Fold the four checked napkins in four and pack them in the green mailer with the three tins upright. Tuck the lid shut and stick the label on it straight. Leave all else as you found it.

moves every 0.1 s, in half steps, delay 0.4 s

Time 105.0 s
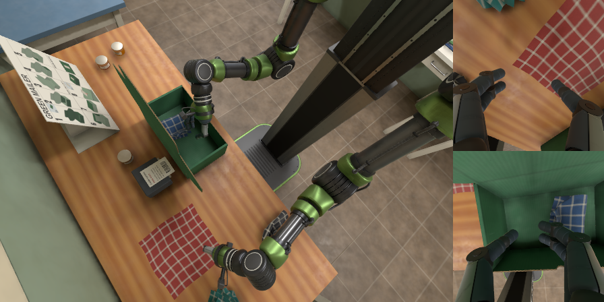C570 R491689334476594475442506581033t500474646i512524647m488524646e570659399 L517707225496600496405497532079t500548646i512453647m488453647e601649279

L463522520503512496500t500505499i500495499m500495499
L465522519503510496500t500505499i500495499m500495499
L467524518501510497500t500505500i500495500m500495500
L467524518502510499500i500496500m500496500
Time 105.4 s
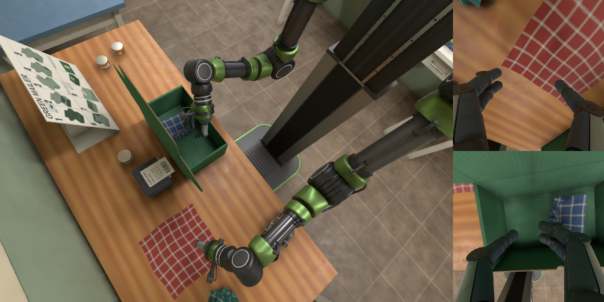C570 R491689334476594475442506581033t500474646i512524647m488524646e570659399 L511711228497600497408499538090t500554646i512447647m488447647e595646278

L470522516502510499500t500505500i500495500m500495500
L472522516502508499500i500496500m500496500
L476522514501508497500t500505500i500495500m500495500
L479522512i500496500m500496500
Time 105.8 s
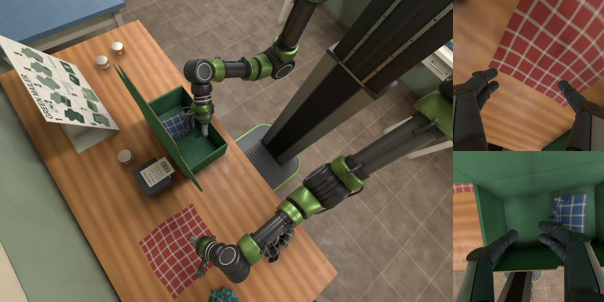C570 R491689334476594475442506581033t500474646i512524647m488524646e570659399 L505715231499600498410500544102t500560646i512441647m488441647e589642275

L483520510500504500500t500505500i500495500m500495500
L486520509t500504500i500496500m500496500
L490520507500502500500t500504500i500496500m500496500
L494520505t500504500i500496500m500496500
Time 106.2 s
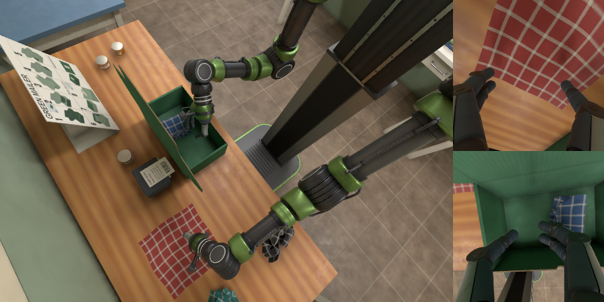C570 R491689334476594475442506581033t500474646i512524647m488524646e571659399 L500719233500600500412501548112t500565646i512436647m488436647e583637273

L497520504
L497520504t500503500i500497500m500497500
L499520503
L499518503t500503500i500497500m500497500
